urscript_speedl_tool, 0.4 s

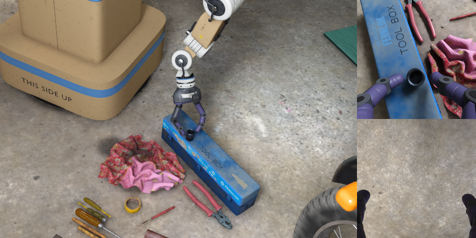R -724 984 1171, 0 100 0, 91 0 -42, 126, tips 0 -74 146, 0 74 147. L 162 1206 1132, 18 87 -47, -93 0 -36, 37, tips 0 27 146, 0 -26 146. Camera 1343, 7 71 70, 99 -10 0

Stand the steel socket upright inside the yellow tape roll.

speedl(in_tool([0.000, 0.000, 0.000, 0.00, 0.00, 0.00]), a=5) # right
rq_move(0) # right
set_thumb([0.000, 0.000, 0.000]) # right
set_index([0.000, 0.000, 0.000]) # right
speedl(in_tool([-0.001, 0.001, 0.010, 0.00, 0.00, 0.00]), a=5) # left
rq_move(179) # left
set_thumb([0.000, 0.000, 0.000]) # left
set_index([0.000, 0.000, 0.000]) # left
